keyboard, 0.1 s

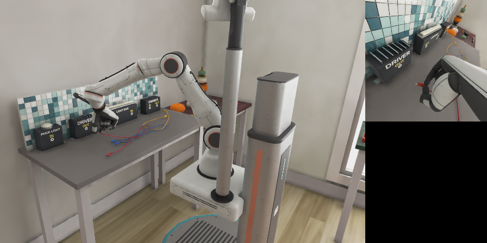R -443 563 1317, -28 96 1, 38 10 92, 0, tips 24 53 155, 26 76 157, 10 64 89, -15 61 80, -31 59 73. Base. Camera 615, 1 35 94, 100 -2 0

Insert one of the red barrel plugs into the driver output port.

> a2 w3 i2 e3 j1
